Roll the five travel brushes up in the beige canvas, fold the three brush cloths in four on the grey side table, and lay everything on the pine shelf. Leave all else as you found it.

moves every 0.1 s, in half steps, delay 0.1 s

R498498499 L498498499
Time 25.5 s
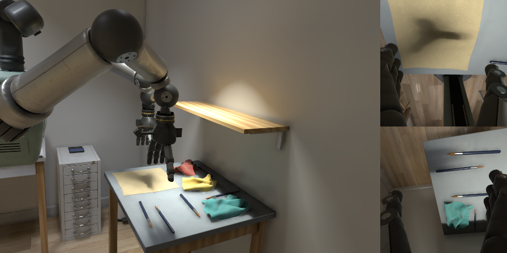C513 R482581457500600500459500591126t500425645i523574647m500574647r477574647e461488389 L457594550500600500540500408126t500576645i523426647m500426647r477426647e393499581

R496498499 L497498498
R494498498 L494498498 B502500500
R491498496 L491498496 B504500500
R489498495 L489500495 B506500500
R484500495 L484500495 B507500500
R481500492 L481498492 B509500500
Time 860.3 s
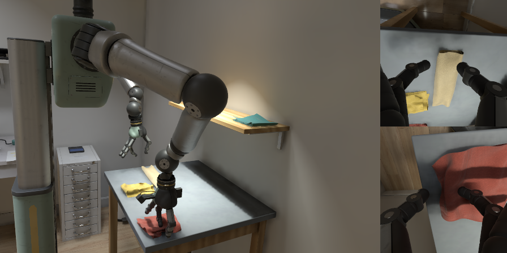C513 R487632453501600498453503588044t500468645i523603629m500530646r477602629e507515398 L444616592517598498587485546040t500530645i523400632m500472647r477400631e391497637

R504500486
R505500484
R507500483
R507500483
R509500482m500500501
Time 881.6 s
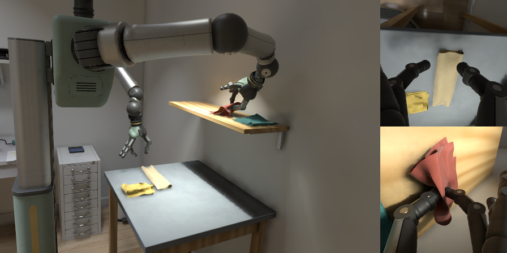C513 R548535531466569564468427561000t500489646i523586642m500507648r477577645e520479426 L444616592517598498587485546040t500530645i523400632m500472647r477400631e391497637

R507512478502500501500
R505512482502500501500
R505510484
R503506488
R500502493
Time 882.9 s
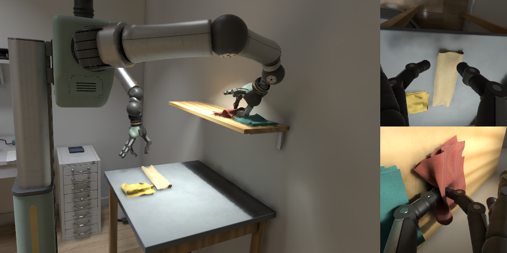C513 R551539526466567565469426560000t500489646i523586642m500507648r477577645e519480423 L444616592517598498587485547040t500530645i523400632m500472647r477400631e391497637

hold
Rt500527484i500501499m500459471r500501500
R499496497t500517490i500505496m500472482r500508496
Rt500499497i500512491m500498495r500517491
R498496496t500488499i500514489m500515498r500516491
R498496496t500486500i500513490m500518499r500513491
Rt500485500m500519500r500507494
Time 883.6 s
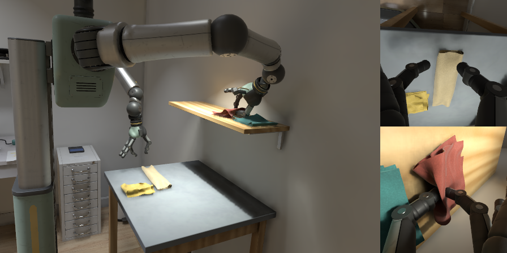C513 R551539526465567565469426560004t500487644i523595635m500508646r477592638e519480423 L444616592517598498587485546040t500530645i523400632m500472647r477400631e391497637

R499496497t500492500m500509500r500505496
Rt500498500m500502500
hold
R497498498r500504496
Rr500504496
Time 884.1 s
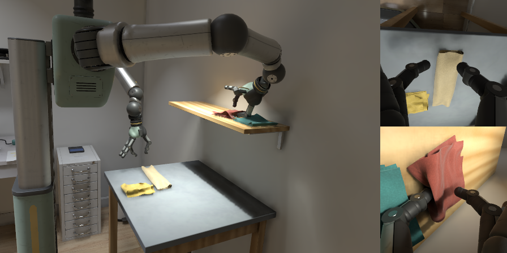C513 R552539525466567565469426560031t500475645i523603629m500524646r477599633e519480423 L444616592517598498587485547040t500530645i523400632m500472647r477400631e391497637

hold
Rt500499500m500501500r500503498
R503492488t500495500m500505500
R512484474t500492500m500508500r500504496
R512472467t500492500m500508500
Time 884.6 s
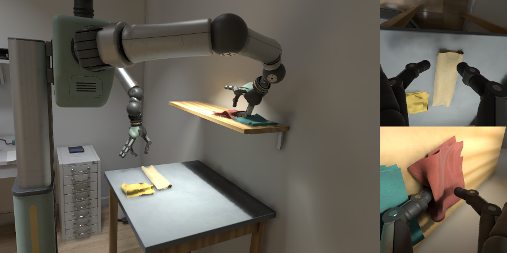C513 R552538525466567565469426560032t500475645i523603629m500524646r477600632e519480423 L444616592517598498587485547040t500530645i523400632m500472647r477400631e391497637

R506462466r500502498
R490448465498500499500
R471442467497500498500
R456444469495500497500
R448456470492500497500
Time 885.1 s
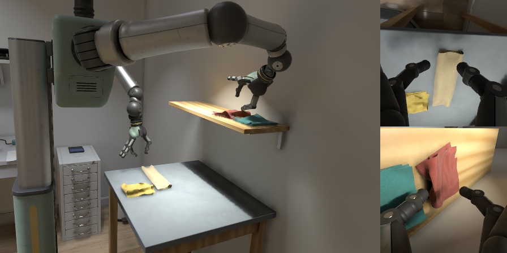C513 R551527516467568565468427561047t500467645i523603629m500532646r477603629e516474416 L444616592517598498587485546040t500530645i523400632m500472647r477400631e391497637

R445474474491500496500
R443490477492498495500e483490467
R439502484492498495500e485496468
R434506488491500496500e487500472
R427508491491500496500e488500478
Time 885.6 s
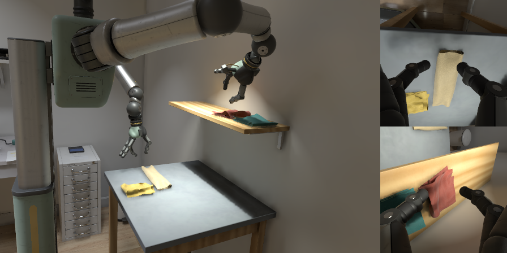C513 R537522509470574559465433566048t500467645i523603629m500532646r477603629e511471405 L444616592517598498587485546040t500530645i523400632m500472647r477400631e391497637

R423510493491500496500e489498481
R424512496491500496500
R423516500489498495500
R425518501489498495500
R430518502489500495500
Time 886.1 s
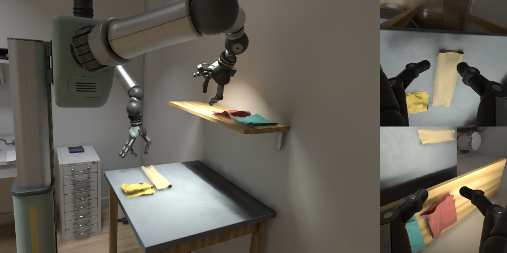C513 R517526508473581552462442572048t500467645i523603629m500532646r477603629e508471399 L444616592517598498587485546040t500530645i523400632m500472647r477400631e391497637

R437520502491500496500
R443520503492500495500
R450522503492500495500
R455528504491498496500
R458536506492498497500
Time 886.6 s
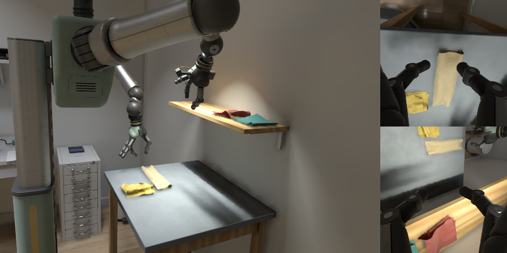C513 R501532509478587544460451577048t500467645i523603629m500532646r477603629e509470402 L444616592517598498587485546040t500530645i523400632m500472647r477400631e391497637

R461540508493500496500e512496532
R462548506492500495500
R462552506492500495500
R464558507492500497500
R466560509492500497500
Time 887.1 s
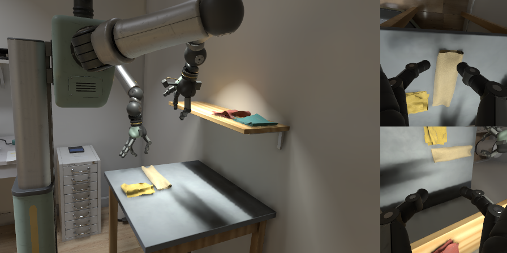C513 R491544511481591537458459581048t500467645i523603629m500532646r477603629e514470411 L444616592517598498587485546040t500530645i523400632m500472647r477400631e391497637

R468562508493500496500
R468564508493500496500e519518555
R468568508493500496500e517522561
R468568508492500495500e518526564
R467566507492500495500e516528563
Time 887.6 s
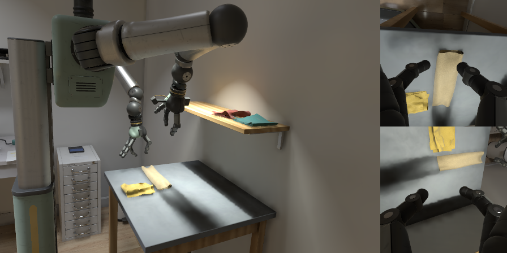C513 R483562514484594530457466583048t500467645i523603629m500532646r477603629e519476425 L444616592517598498587485547040t500530645i523400632m500472647r477400631e391497637

R467566507492500495500
R468564505492500495500
R468560505492500495500
R466558504492500495500
R466558504492500495500
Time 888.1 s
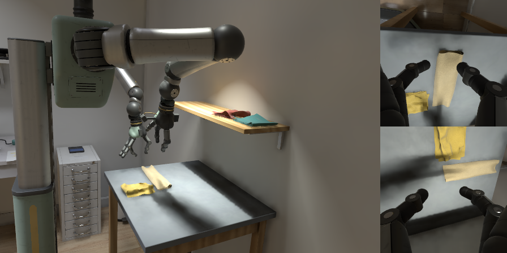C513 R474580516489597522455475586048t500467645i523603629m500532646r477603629e522484444 L444616592517598498587485547040t500530645i523400632m500472647r477400631e391497637

R467558502492500495500
R467558502492500495500e491534568
R467558502489500495500
R467556502489498495500
R467556502490498493500
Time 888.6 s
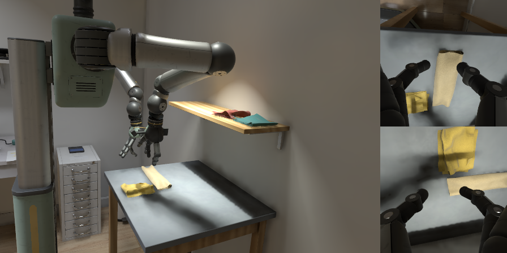C513 R466596518493599513455486588048t500467645i523603629m500532646r477603629e520495463 L444616592517598498587485547040t500530645i523400632m500472647r477400631e391497637

R468556501490500493500
R468554501492500495500
R473548501492500495500
R479536498493500496500
R484526499495500497500
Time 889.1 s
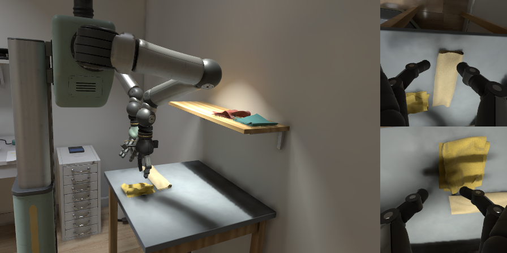C513 R458612519498600503454497589048t500467645i523603629m500532646r477603629e512507480 L444616592517598498587485547040t500530645i523400632m500472647r477400631e391497637

R491516499
R497506498
hold
hold
hold
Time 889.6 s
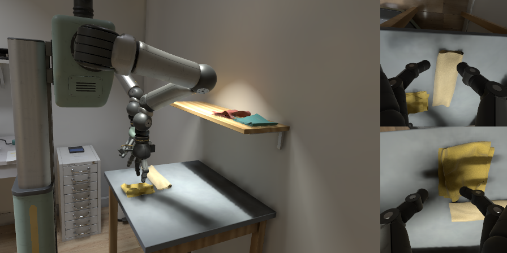C513 R456616519500600501454499589048t500467645i523603629m500532646r477603629e510510483 L444616592517598498587485546040t500530645i523400632m500472647r477400631e391497636

hold
hold
R499500497
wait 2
R499506497e497498505
R499516494498500499500
R499526494
R499534494498500499500
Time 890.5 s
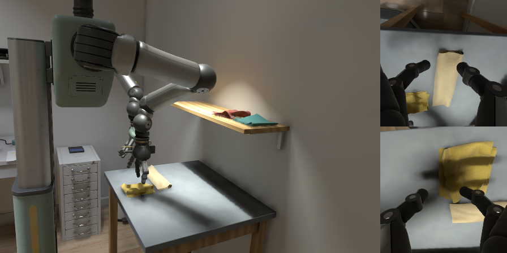C513 R456618518500600500454500589048t500467645i523603629m500532646r477603629e509510484 L444616592517598498587485547040t500530645i523400632m500472647r477400631e391497636

R499536494
R498534496498500499500
R499530494
R499526494
R499522494500500500500
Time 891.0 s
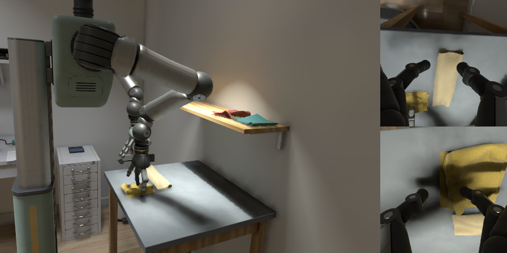C513 R456627518501600498454502589048t500467645i523603629m500532646r477603629e507517484 L444616592517598498587485547040t500530645i523400632m500472647r477400631e391497636

R499516497
hold
hold
hold
R499500497
hold
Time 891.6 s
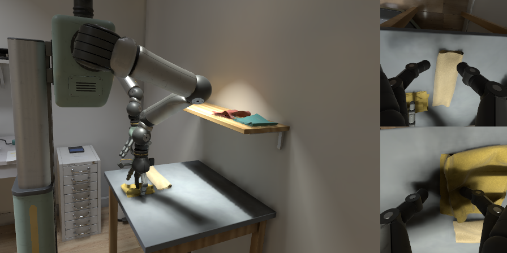C513 R456631517501600498454502589048t500467645i523603629m500532646r477603629e507519484 L444616592517598498587485546040t500530645i523400632m500472647r477400631e391497636

R499502497
hold
R499502497
hold
hold
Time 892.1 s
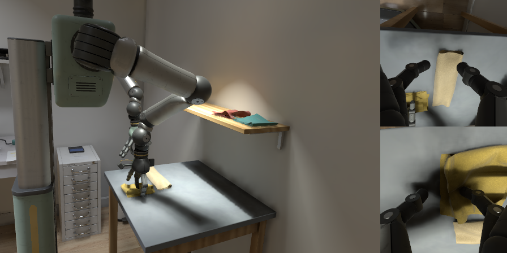C513 R456632517501600498454502589048t500467645i523603629m500532646r477603629e506520484 L444616592517598498587485547040t500530645i523400632m500472647r477400631e391497636

R499500497
R502502494
R504502486498500499500
R508502481
R510502478
R511500476
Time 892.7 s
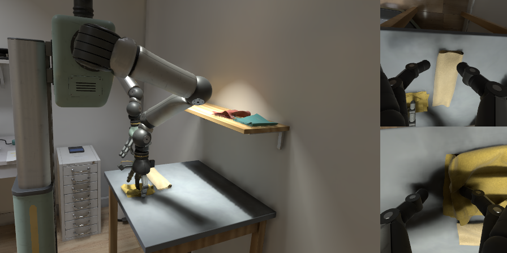C513 R458632515501600497454503589048t500467645i523603629m500532646r477603629e507520482 L444616592517598498587485547040t500530645i523400632m500472647r477400631e391497636

R510500473
R511502472
R515502469
R515502469
R515502467
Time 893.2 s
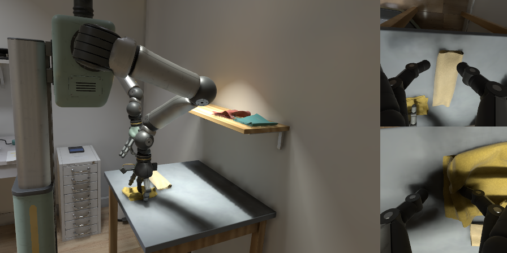C513 R461633509501600497454503589048t500467645i523603629m500532646r477603629e510520476 L444616592517598498587485546040t500530645i523400632m500472647r477400631e391497637

R516500465
R516500465
R517502463m500499501
R517500463
R518500462
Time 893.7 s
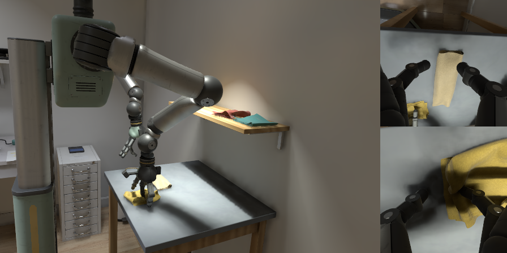C513 R466633500501600498454503589048t500467645i523603629m500533646r477603629e514519467 L444616592517598498587485546040t500530645i523400632m500472647r477400631e391497637

R518500462
R519500460m500499500
R521500461
R519500460
R519500460
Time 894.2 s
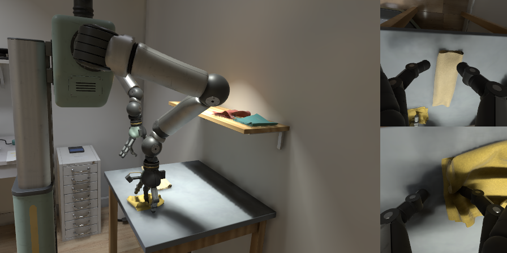C513 R471633490501600498454503589048t500467645i523603629m500532647r477603629e518516456 L444616592517598498587485547040t500530645i523400632m500472647r477400631e391497637

R519500460
R519500460m500499499
R519500460
R519500460
R519500460
